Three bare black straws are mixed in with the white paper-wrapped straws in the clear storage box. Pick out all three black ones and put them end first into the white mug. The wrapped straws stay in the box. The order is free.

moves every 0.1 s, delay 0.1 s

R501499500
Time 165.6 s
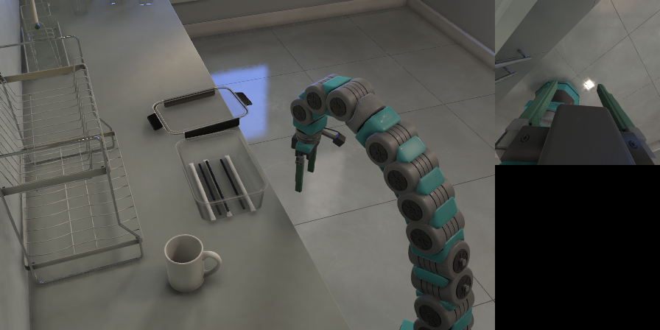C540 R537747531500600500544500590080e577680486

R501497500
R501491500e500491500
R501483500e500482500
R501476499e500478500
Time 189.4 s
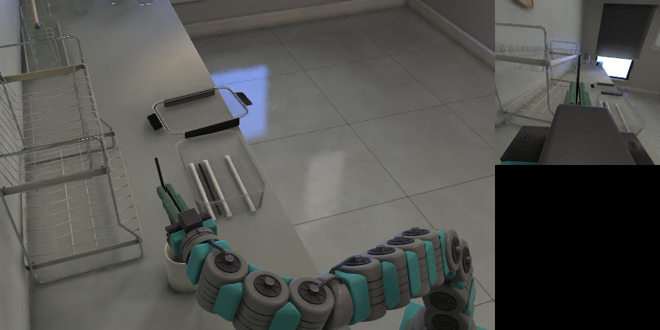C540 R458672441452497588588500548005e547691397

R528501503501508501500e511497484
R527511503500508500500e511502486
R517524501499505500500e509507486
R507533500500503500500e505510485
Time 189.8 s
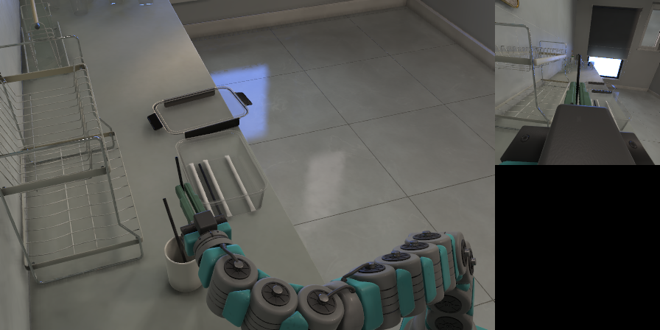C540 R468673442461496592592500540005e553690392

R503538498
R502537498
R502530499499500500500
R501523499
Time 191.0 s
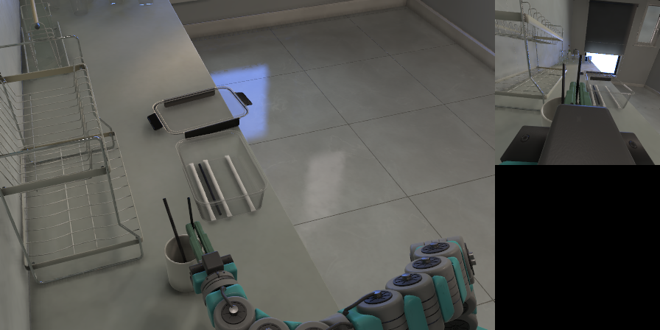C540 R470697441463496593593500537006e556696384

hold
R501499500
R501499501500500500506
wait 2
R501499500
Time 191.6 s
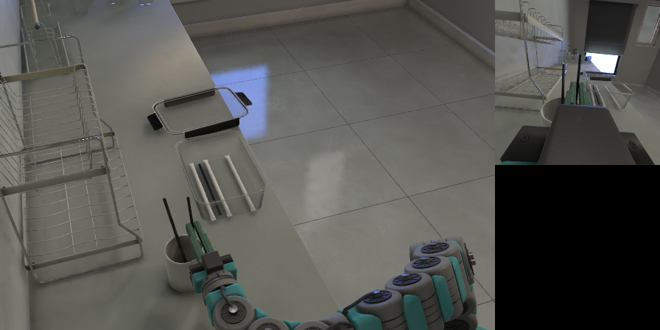C540 R470697441463496593593500537005e556696384

hold
hold
hold
hold
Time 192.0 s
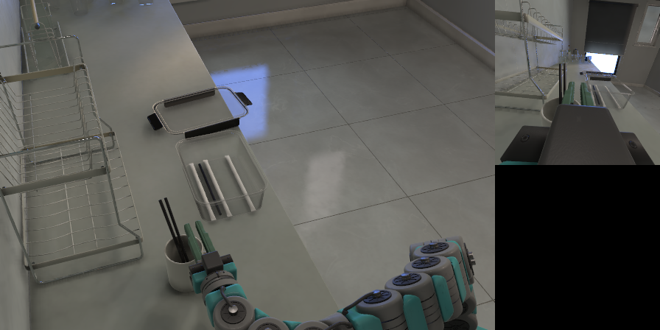C540 R470697441463496593593500537011e556696384

R501490501499500500500
R501481503497499499500
R500485509492498498500
R499494515486497497500
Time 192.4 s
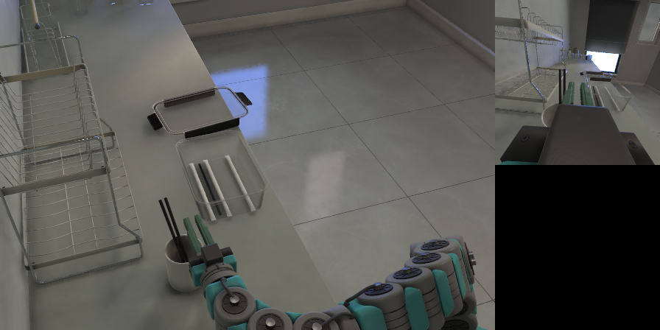C540 R469693442462500592592500538011e556693385

R498498522483496496500
R498498528482496496500
R497500533482496496500
R498501536482497496500
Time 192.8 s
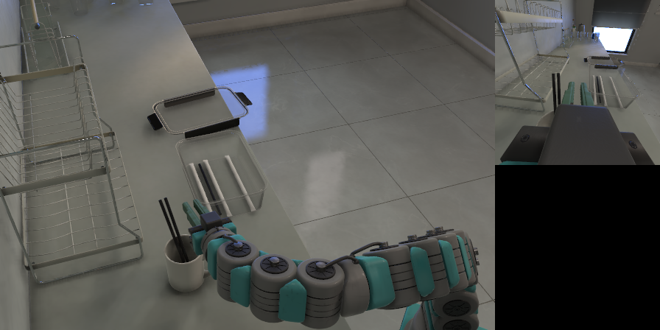C540 R468692452458526587591505542011e558679395

R499503539482497497500
R499505540482497497500
R500507541482497498500
R501509541482497498500
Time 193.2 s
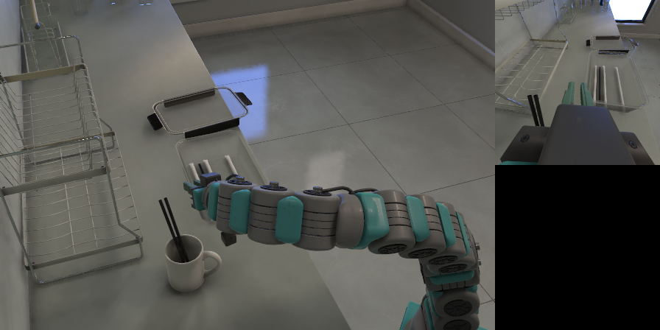C540 R467694469457551575589512543011e558666414

R503511541481498498500
R504513541481498498500
R504516540482498498500
R504517538482498499500
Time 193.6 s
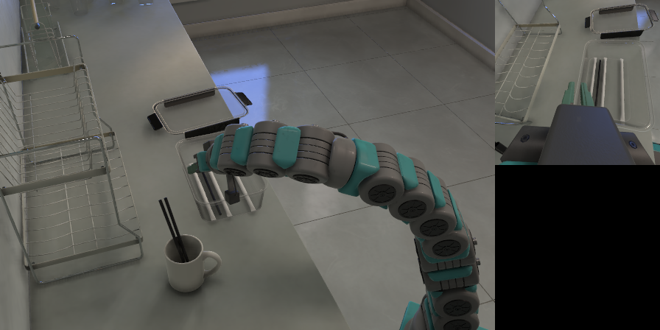C540 R467700487457571556588521542011e557660437

R505520537482498499500
R505524535482499499500
R503531531482499500500
R502536527483499501500
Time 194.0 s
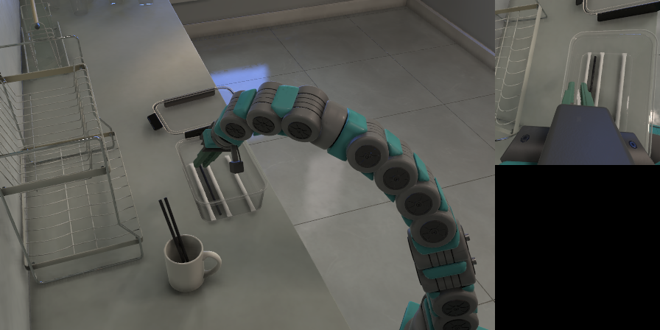C540 R469710503458585533588530536011e556661460

R502532520487499501500
R502525514490500501500
R502515508494500501500
R502508505497500501500
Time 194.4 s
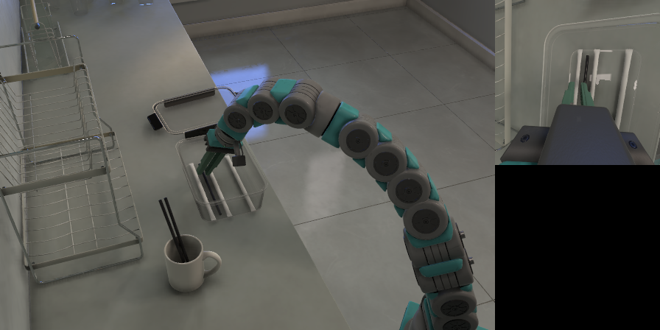C540 R469724511456589515587538530011e556667476

R502503502
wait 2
R501500500
hold
R502500500499500500500
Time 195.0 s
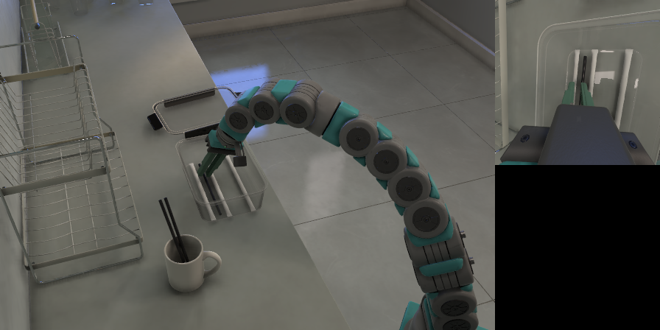C540 R469725512456589514587539530011e557668479

hold
R501499501
hold
hold
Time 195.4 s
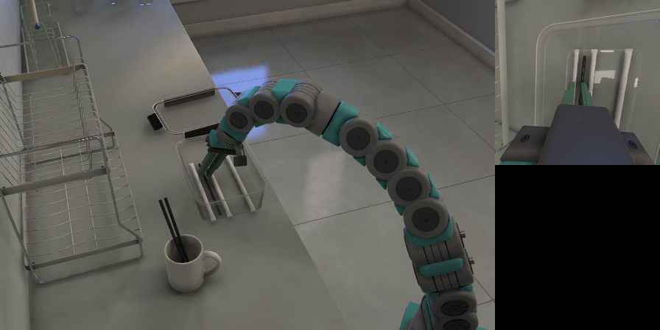C540 R469725512456589513587539530011e557669479

R501500501502500497500
R501501501503501494500
R500502500502501495500
R501501500
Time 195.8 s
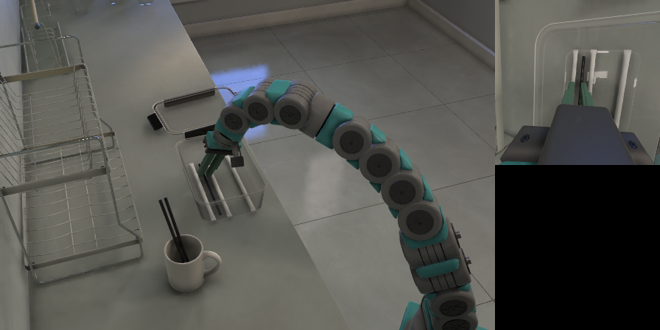C540 R469726512461591516589533530011e553669477

R502501500
R502502500
hold
R501500500
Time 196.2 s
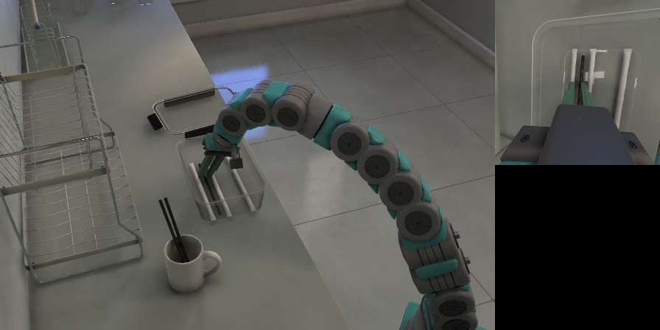C540 R469727512462591516590532530011e552669477

R502500501
R504501501
R507500502500500499500
R509499503501500497500
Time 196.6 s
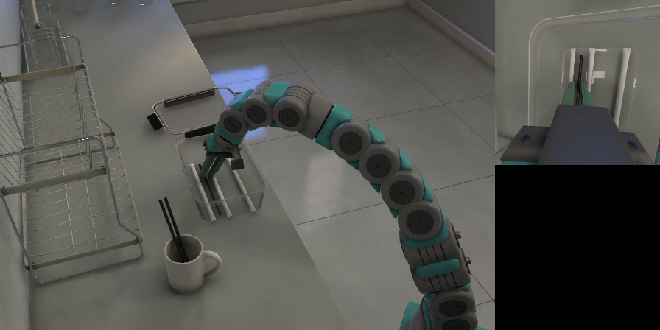C540 R470728512462591516590532530011e553669477

R504499503502500494500
R498499500502500493500
R496501498502500494500
R498501499502500495500
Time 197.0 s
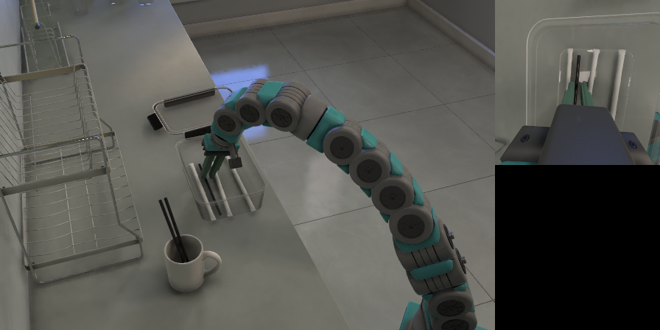C540 R471728513470593519592523531011e548670475

R499500500
R501502500
R502502500
R501501500
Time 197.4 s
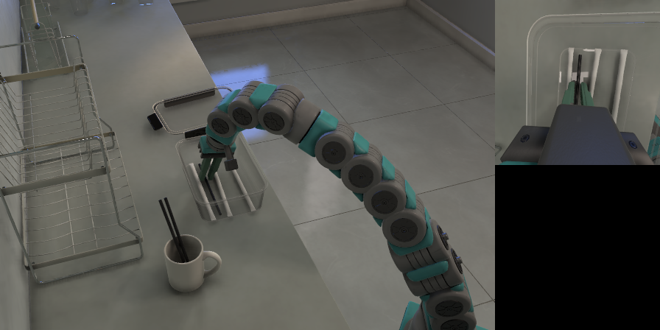C540 R470729512473594520593520531011e544672474

hold
R501500500
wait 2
R501498500500500498500
R501497501501500497500
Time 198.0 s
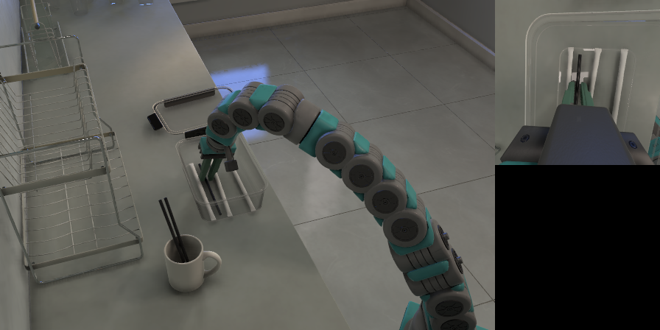C540 R470729512473594520593520531011e544672474

R504498501501500497500
R506498503501500497500
R505499503502500495500
R502501502503500492500e475514491
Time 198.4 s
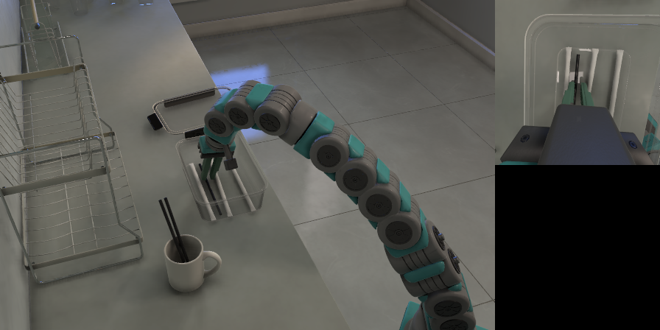C540 R472729513478595522594514532011e542672472

R502502500503500490500
R500503500503500491500
R500503500502500494500
hold
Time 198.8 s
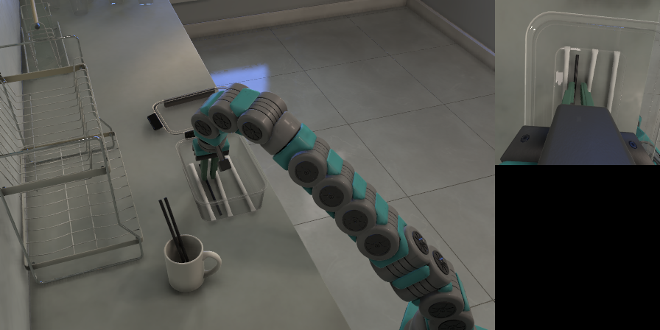C540 R472729513490596526595501532011e531678469

hold
hold
R502499502498501505500
R502498502497501509500
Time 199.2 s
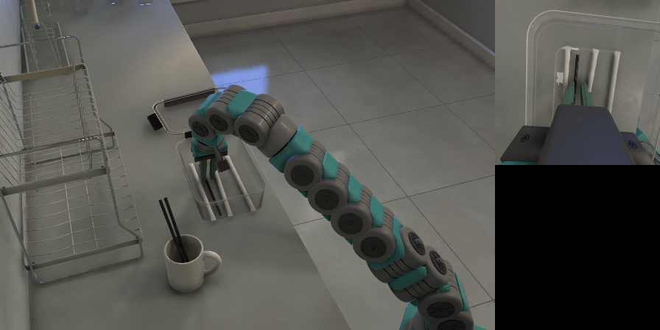C540 R471729513490596526595501532011e529680468

R504498501498500507500
R504498500
R503501501500500498500
R502501501501500496500
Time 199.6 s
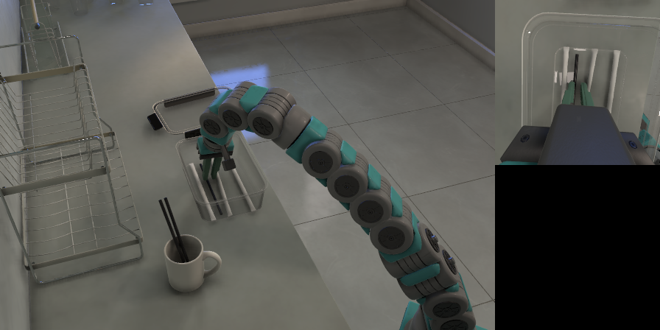C540 R473729513483596524594509532011e537675471

R501502500502500494500
R500502500502500494500
hold
hold
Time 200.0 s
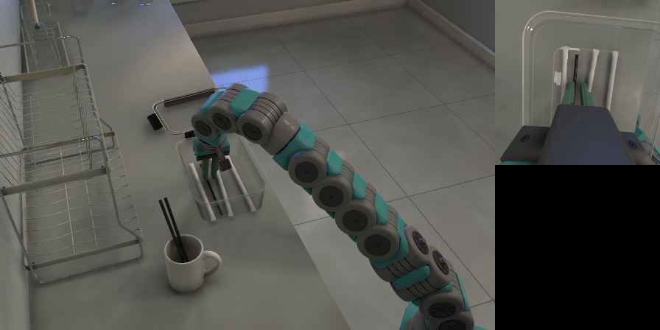C540 R472729513491596526595501532011e531678469

R501502501
hold
hold
R501498501e497501502
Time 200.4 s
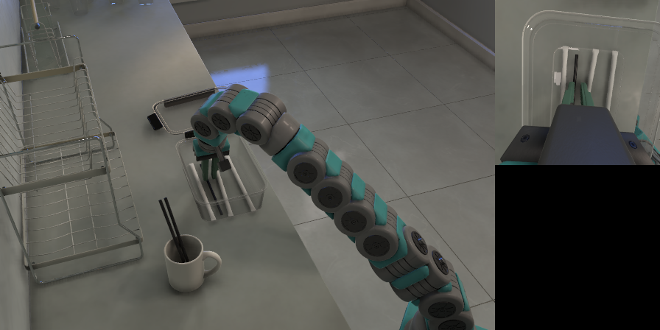C540 R473729513491596526595500532011e530679468

R500494500e496501503
R498492500e498499506
R497497499e499499509
R499503499e500500508
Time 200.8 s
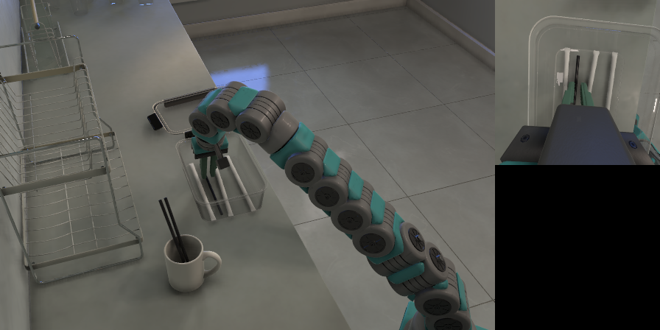C540 R472727513491596527595500532011e529679470

R500504499e500501504
R501502500e500500501
R501503500
hold
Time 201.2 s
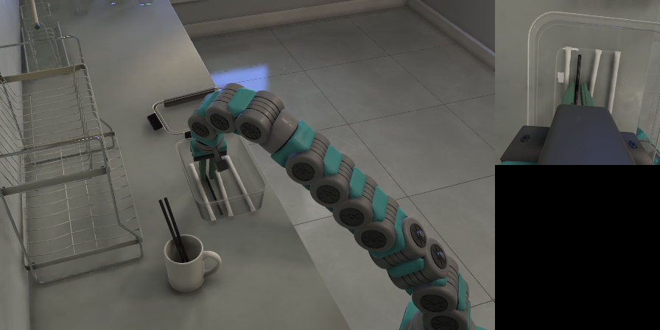C540 R471729513491596526595500532011e530678471

R501501501
hold
hold
R501499500500500500496
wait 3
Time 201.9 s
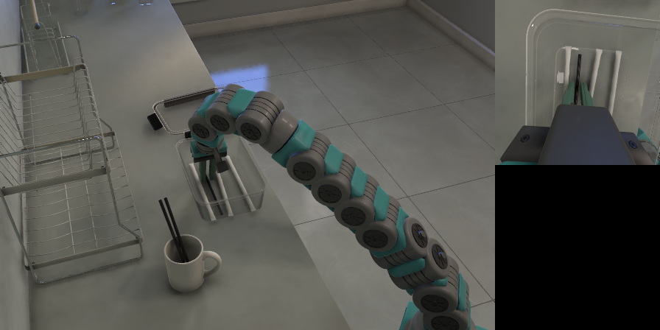C540 R471730513491596526595500532011e531678471

hold
hold
hold
R501498500
R501496500
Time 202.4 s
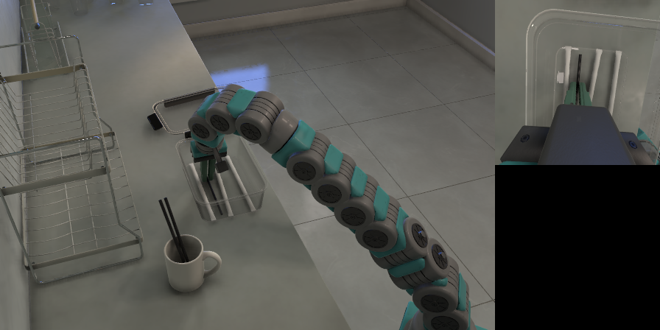C540 R471730513491596526595500532006e531678471

R501493501501500501500
R501489501501500503500
R501488500501500503500
R501489500
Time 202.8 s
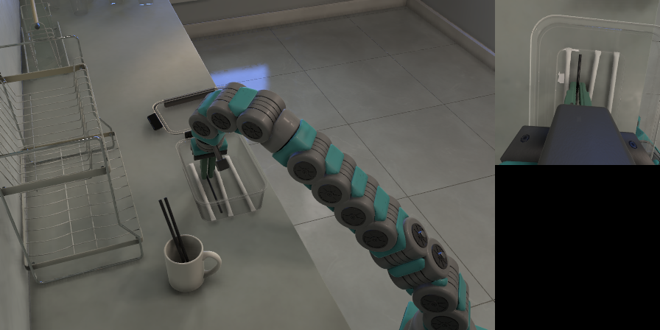C540 R471727513489596527595502532006e532677471

R501493501
R501497501
hold
hold
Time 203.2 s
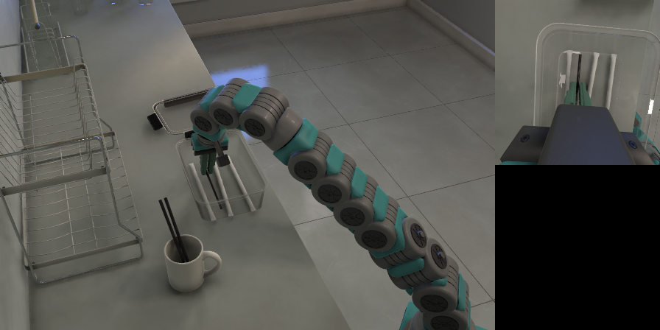C540 R471724513488595528595503532005e531677471

R499490500503499502500
R496478499506498504500
R494464497509497506500
R491455495512496508500
R490453489514496509500
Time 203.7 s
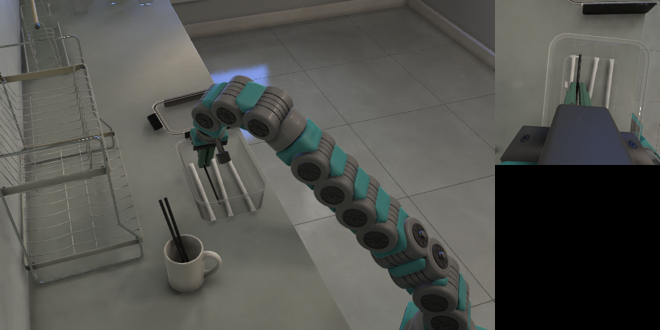C540 R469715512482592535594505535005e533675467

R489454482515496509500
R490459474514496508500
R490465467513497506500
R489470463513497505500
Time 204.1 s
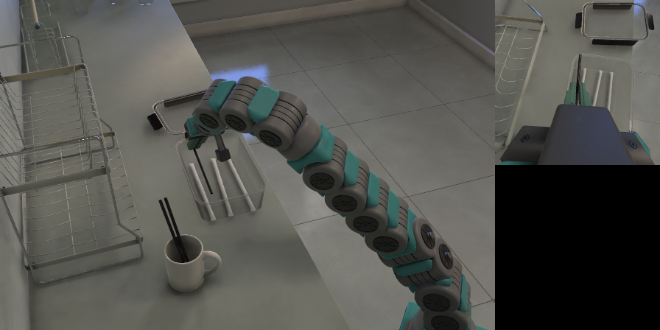C540 R464696504469580552590508542005e537669454

R489475461513497505500
R491477459513498506500e509497457
R492479456513498506500e510499456
R493480454514497506500
